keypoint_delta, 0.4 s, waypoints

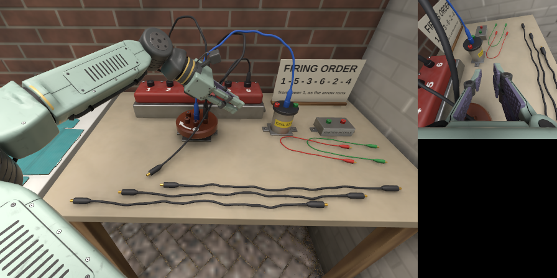R 69 288 505, 78 60 15, 5 17 -98, 24. Base. Camera 1307, 0 64 76, 100 0 0

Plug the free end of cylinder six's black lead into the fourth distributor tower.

R461462472409584455391571454 B500500500
